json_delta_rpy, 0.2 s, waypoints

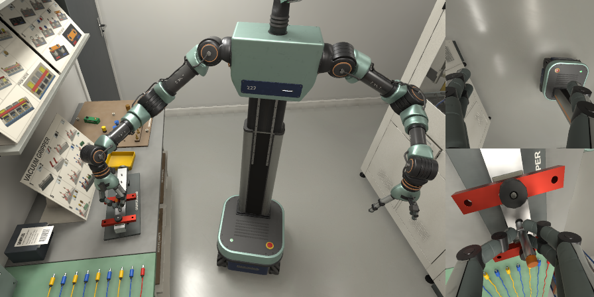R 479 -556 97, 17 22 -96, -21 96 18, 8, tips 0 -13 145, 12 12 146, -12 13 146. L 378 502 139, 0 0 -100, 0 -100 0, 126, tips 0 75 145, 12 -74 147, -12 -74 147. Base. Camera 1136 -39 1046, -74 -11 -66, -15 99 1

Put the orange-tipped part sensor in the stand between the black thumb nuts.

{"right": {"position": {"x": 0.3, "y": 0.5, "z": -5.0}, "rotation": {"roll": 0.4, "pitch": -0.2, "yaw": 0.0}, "grip": 0.00, "thumb": {"thumb_x": 0.0, "thumb_y": 3.8, "thumb_z": -1.1}, "index": {"index_x": 0.0, "index_y": -2.9, "index_z": -1.3}, "middle": {"middle_x": 0.0, "middle_y": -5.8, "middle_z": -2.0}}, "left": {"position": {"x": 0.3, "y": 0.2, "z": -0.2}}, "base": {"forward": -0.1, "left": 0.0, "turn_left": 0.0}}
